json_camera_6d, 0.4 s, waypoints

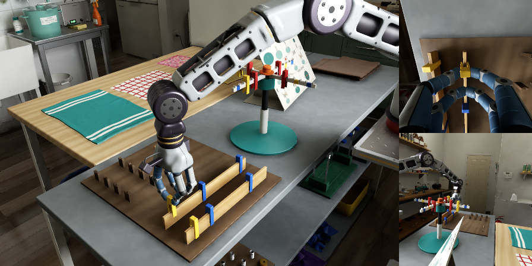R -58 151 856, 4 87 49, -75 -30 59, 11, tips 19 -13 146, 18 14 146, -18 5 143, -18 -4 143. Base. Camera 1499, -4 -87 -49
{"arm": {"position": [-0.058, 0.151, 0.856], "rotation": [-0.662, 0.394, -0.637, -0.748, -0.300, 0.592], "gripper": 0.011, "thumb": [0.019, -0.013, 0.146], "index": [0.018, 0.014, 0.146], "middle": [-0.018, 0.005, 0.143], "ring": [-0.018, -0.004, 0.143]}, "base": [0.000, 0.000, 0.000]}

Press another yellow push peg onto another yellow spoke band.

{"arm": {"position": [-0.021, 0.058, 0.844], "rotation": [-0.802, 0.322, -0.503, -0.596, -0.375, 0.710], "gripper": 0.000, "thumb": [0.019, 0.019, 0.126], "index": [0.018, -0.031, 0.114], "middle": [-0.018, -0.030, 0.116], "ring": [-0.018, 0.030, 0.116]}, "base": [0.000, 0.000, 0.000]}
